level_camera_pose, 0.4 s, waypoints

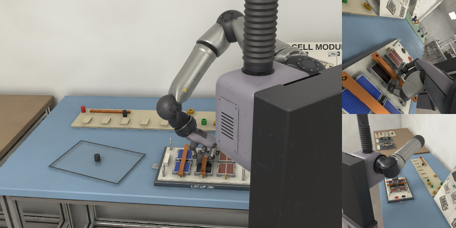R 69 661 1007, 0 100 2, 99 0 -13, 4, tips 15 26 91, 15 47 92, 5 38 53, -9 36 47. Base. Camera 694, -2 45 89, 100 5 0
R517665502500600502599500487004t500500500i500500500m500500500r500500500 B500500500

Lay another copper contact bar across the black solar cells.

R517666502500600502599500487000t501504498i501495497
